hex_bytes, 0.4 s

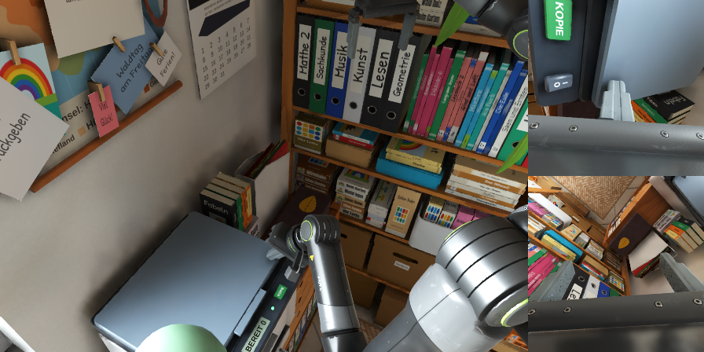R 233 346 775, 0 100 0, -96 0 -28, 110. L 9 793 577, -47 82 32, -79 -56 27, 0. Camera 1105, -1 67 74, 100 2 0

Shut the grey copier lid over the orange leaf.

8048028008008008000008077E481C7F87FE800FFF
